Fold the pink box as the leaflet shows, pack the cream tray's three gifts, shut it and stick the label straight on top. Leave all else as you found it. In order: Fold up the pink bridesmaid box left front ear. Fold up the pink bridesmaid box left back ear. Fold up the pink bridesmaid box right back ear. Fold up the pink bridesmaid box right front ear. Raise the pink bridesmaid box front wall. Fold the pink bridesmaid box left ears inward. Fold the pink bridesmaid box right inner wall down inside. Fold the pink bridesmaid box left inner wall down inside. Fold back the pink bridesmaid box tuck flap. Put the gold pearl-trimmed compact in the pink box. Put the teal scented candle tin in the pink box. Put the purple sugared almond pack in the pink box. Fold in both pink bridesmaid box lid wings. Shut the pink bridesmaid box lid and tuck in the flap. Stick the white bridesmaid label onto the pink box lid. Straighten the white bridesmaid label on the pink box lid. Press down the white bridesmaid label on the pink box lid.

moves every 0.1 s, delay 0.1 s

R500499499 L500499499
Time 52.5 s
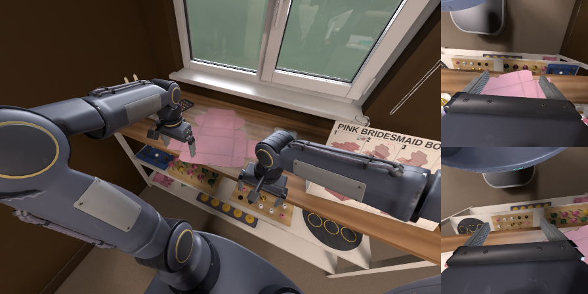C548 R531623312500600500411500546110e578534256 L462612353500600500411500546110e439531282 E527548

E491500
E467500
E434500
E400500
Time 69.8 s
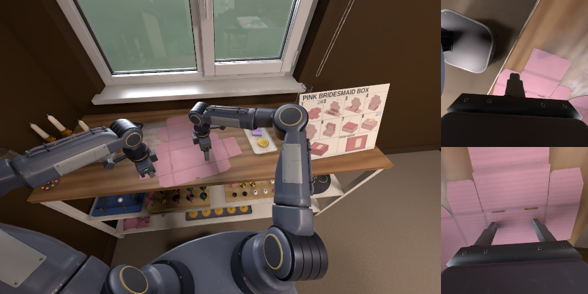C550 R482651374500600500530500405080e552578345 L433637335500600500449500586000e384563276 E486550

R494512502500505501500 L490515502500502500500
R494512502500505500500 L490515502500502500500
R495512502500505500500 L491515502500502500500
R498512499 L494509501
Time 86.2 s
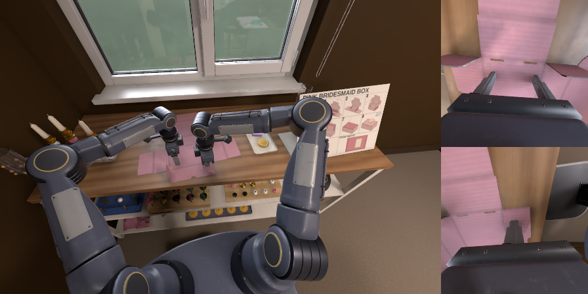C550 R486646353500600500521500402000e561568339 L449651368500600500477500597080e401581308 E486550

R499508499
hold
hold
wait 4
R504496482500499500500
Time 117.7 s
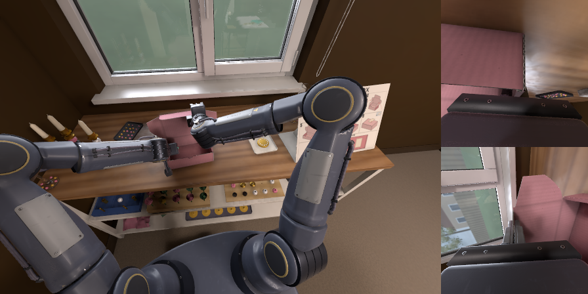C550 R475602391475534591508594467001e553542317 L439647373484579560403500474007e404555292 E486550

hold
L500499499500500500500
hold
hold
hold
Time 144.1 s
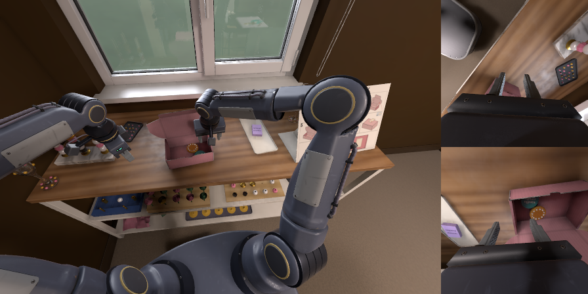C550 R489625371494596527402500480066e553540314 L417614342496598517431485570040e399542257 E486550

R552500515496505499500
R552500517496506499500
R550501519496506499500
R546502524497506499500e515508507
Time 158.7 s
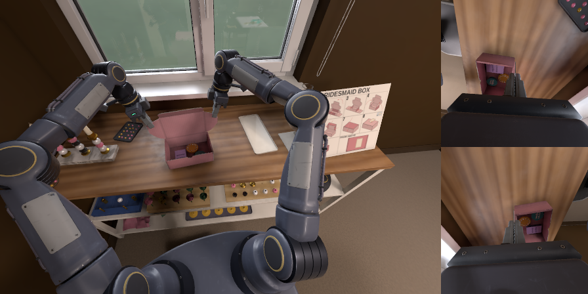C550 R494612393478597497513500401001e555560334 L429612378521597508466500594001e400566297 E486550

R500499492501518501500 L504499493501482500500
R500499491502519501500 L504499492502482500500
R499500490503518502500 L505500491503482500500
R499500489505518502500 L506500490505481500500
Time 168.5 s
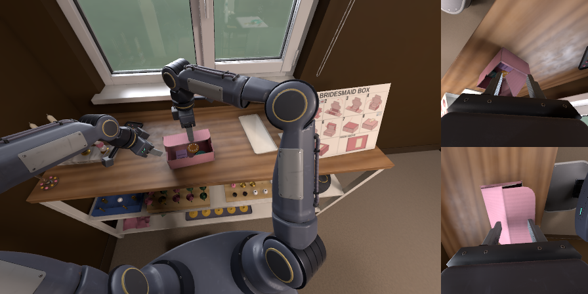C550 R471609364500600500524500403057e537546322 L437620353525588540423493563053e402540259 E486550

L501508509498519500500
L501508509498519500505
L501509509497518501500
L501508509497518501505
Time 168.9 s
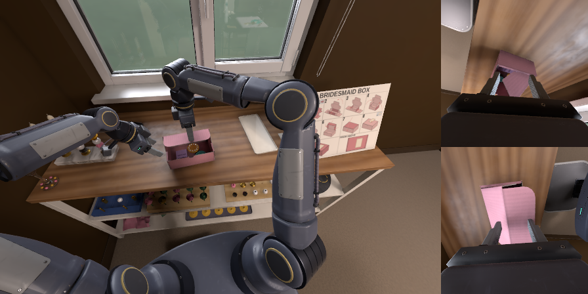C550 R471609364500600500524500403057e538546322 L437624358535589527446496584063e395548268 E486550

L501508508497519500500
L501510508498518500500
L505518508499514500500
L510525506499510500500
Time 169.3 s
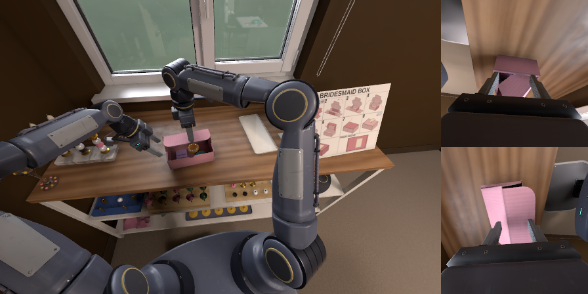C550 R471609364500600500524500403057e538546322 L437627361540590515467499594068e392557279 E486550

L508523503
L504516501500501501503
L501508499
L500508499499500501503
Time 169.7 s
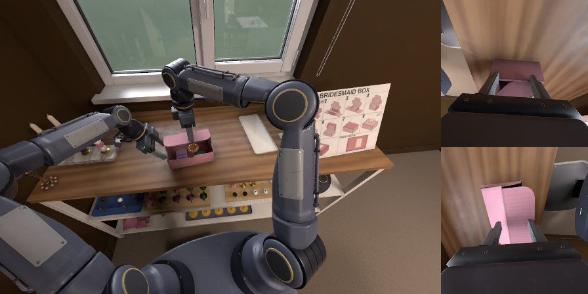C550 R471609364500600500524500403057e538546322 L440635363542590511476499597067e391562285 E486550

hold
hold
hold
hold
hold
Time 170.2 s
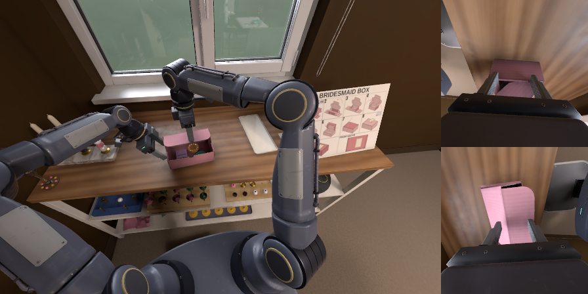C550 R471609364500600500524500403057e537546322 L440635363542590511476499597070e391563286 E486550

hold
R501500501
hold
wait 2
R500509501502500500500
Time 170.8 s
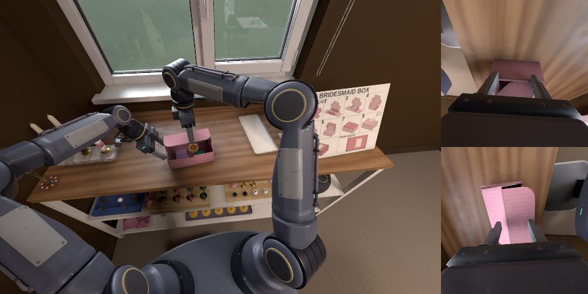C550 R471609365500600500524500403057e537547323 L440635363542590511476499597070e391563286 E486550

R500520502504500501500
R500525504506500502500
R499524506507500502500
R499521509507500502500
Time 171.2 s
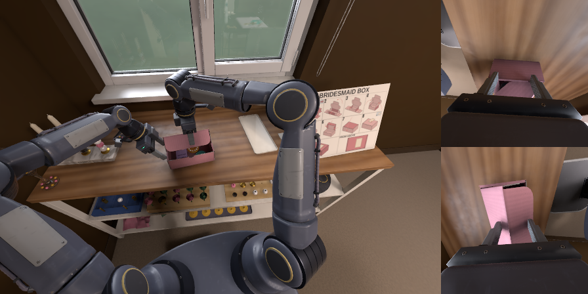C550 R471616366498600505524505403057e538547323 L440635363542590511476499597070e391563286 E486550

R499519509507500501500
R500517504507500501500
R501517498506500501500
R502517495506500502500
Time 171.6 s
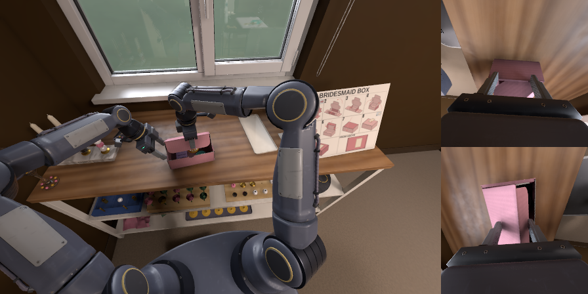C550 R470625369496599516523516404057e538547323 L440635363542590511476499597070e391563286 E486550

R502517494505500502511
R502511493501500501500
R502506491496500499523
R503504490494500498500
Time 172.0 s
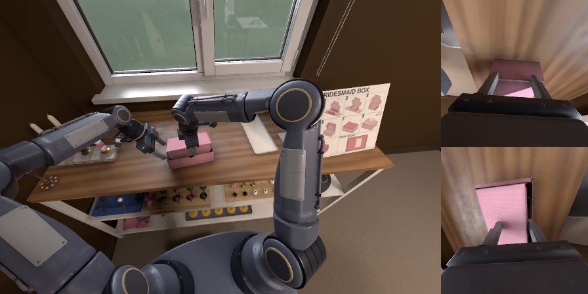C550 R471630366495598520523521405063e540545321 L440635364542590511476499597070e391563286 E486550

R502503491494500499500
R502506493494500499500
R502509495495500499500
R501510496496500499500
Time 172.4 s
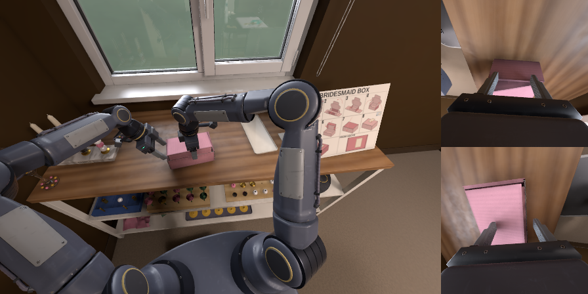C550 R472633363497599513524513404081e539546323 L440635363542590511476499597070e391563286 E486550

R501509497496500499500
R501506498
hold
hold
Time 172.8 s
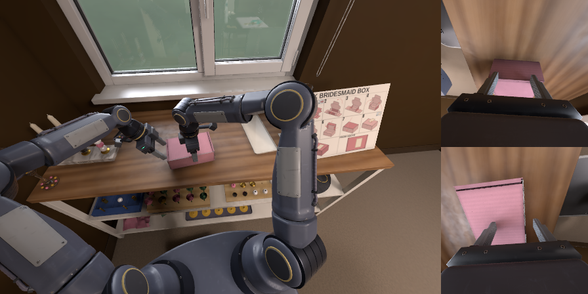C550 R472636362498600509524509403081e538548324 L440635363542590511476499597070e391563285 E486550

hold
Re504505506
Re510512514
Re513518518
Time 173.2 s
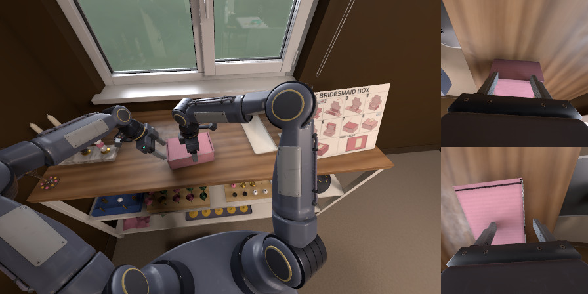C550 R472636362498600509524509403080e539549325 L440635363542590511476499597070e391563286 E486550

Re514521519
Re513522520
Re513525520
Re511526519
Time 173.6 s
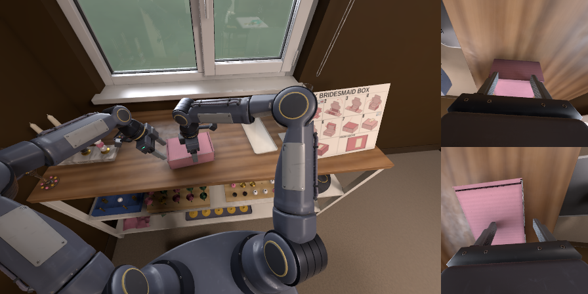C550 R472636362498600509524509403080e545556333 L440635363542590511476499597070e391563286 E486550

Re510529519
Re508531519
Re506532518
Re505534517
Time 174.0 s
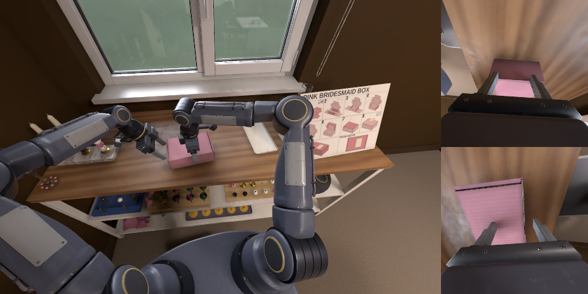C550 R472636362498600509524509403080e549568340 L440635363542590511476499597070e391563285 E486550

Re502531514
hold
hold
hold
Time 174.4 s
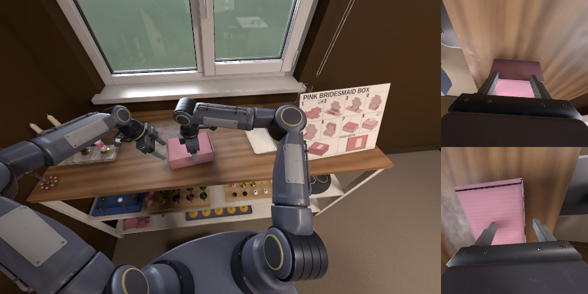C550 R472636362498600508524509403080e551579346 L440635363542590511476499597070e391563285 E486550

R504482496506500502484e508490495 L495490496
R509466492512500504477e518478489 L491474491
R519463490514499505500e531474484 L493468478500500502500
R528472491513498507476e541480481 L496476465499500503500
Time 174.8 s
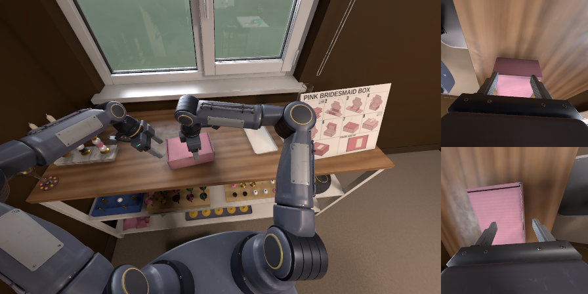C550 R474629360495598517523518404078e555575343 L438630361541590510476500597070e391560282 E486550

R536480493510498508500e552487478 L499483458499500504500
R541485494509497509497e558492473 L500485455499500505500
R544486494508497509500e561497468 L500486454499500504500
R545486494508497509496e561503464 L499487453498500504500
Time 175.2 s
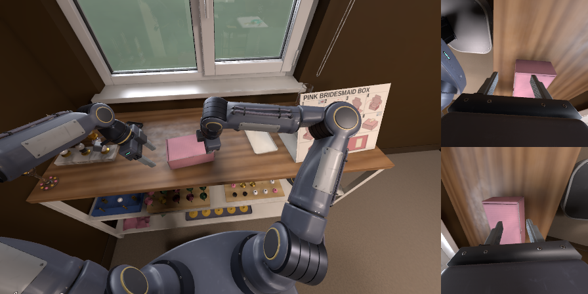C550 R490619357481592534523538410051e575568333 L437621343535593509476499597070e393549267 E486550

R544487494508497509500e559510462 L499487454498500504500
R545487494508497509497e558519460 L499487457499500504500
R546486494509497509500e555529458 L500492472
R542487495508497509500 L500497489499500501500
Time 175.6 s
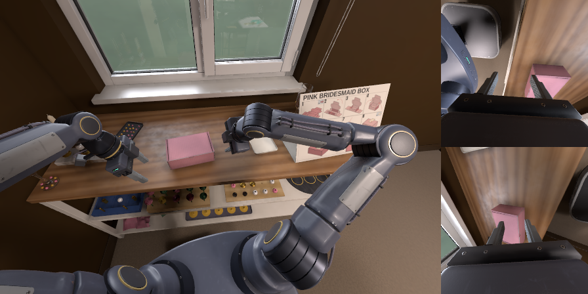C550 R508613355468584543521551417044e600572318 L436616325530595508476499597070e402539249 E486550

R527492497505498505500
R510496499
R501499499500500500500 L499500499
R500500499
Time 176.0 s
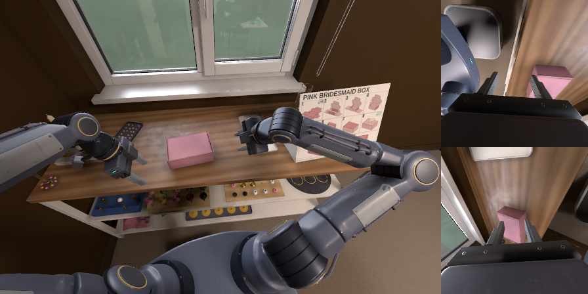C550 R517610354461579548520558421044e613581306 L436616325530595507476500597070e404537247 E486550

hold
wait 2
R499500499
L499499499
R499500498
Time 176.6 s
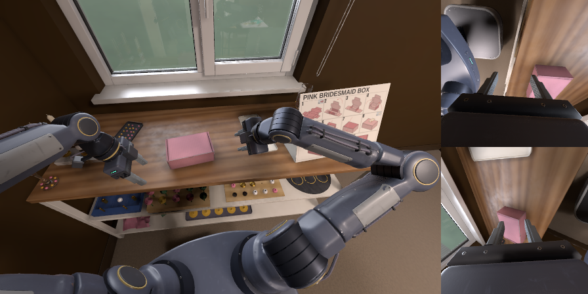C550 R517610354461579547520557420044e613582306 L436616324530595507476500597070e404537247 E486550

hold
hold
hold
B500499500
B499494500
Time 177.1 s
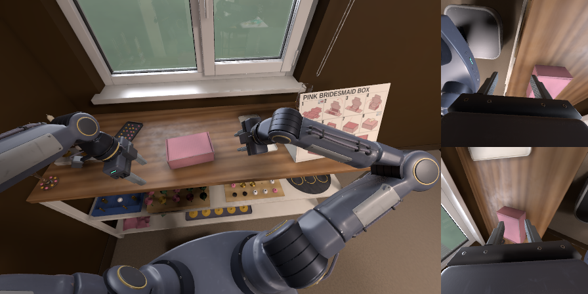C550 R517610354461579547520557420044e613581306 L436616324530595507476500597070e404537247 E486550

L500500499 B499488500
B498481500
B497475500
B496469500
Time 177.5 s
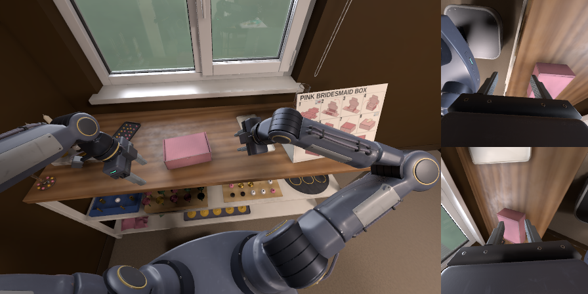C550 R517610354461579547520557420044e613581306 L436616324530595507476500597070e404537247 E486550

B496464500
B495458500
B495453500
B494447500
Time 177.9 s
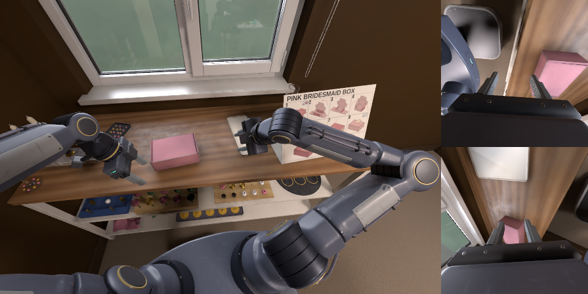C550 R517610354461579547520557420044e613581306 L436616324530595507476500597070e404537247 E486550

B494444500
B493439500
B492435500
B492432499
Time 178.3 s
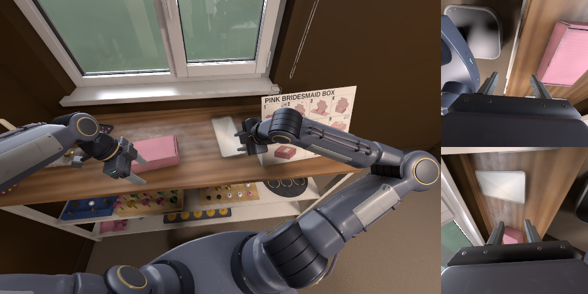C550 R517610354461579547520557420044e614581306 L436616324530595507476500597070e404537247 E486550

B492430500
B492427500
B491425500
B491424500
